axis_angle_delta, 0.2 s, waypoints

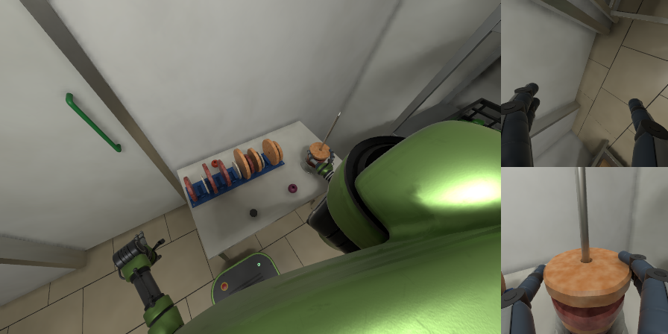R 448 -695 155, 87 -50 0, -50 -87 3, 109, tips 0 -64 146, 12 57 148, -12 69 146. L 448 326 43, 60 18 -78, -75 -21 -63, 126, tips 0 75 145, 12 -74 147, -12 -74 147. Base. Head -29 56. Camera 95 -36 921, 49 -27 -83, -48 -88 0

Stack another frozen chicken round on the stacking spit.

right position: -0.1 0.0 -1.8; rotation: 0.38 0.92 -0.06 0.4; gripper: 9.5; thumb: 0.0 1.8 0.3; index: 0.0 0.0 0.0; middle: 0.0 -2.8 0.4
left position: 0.0 0.0 0.0; rotation: -0.96 0.17 0.22 0.1
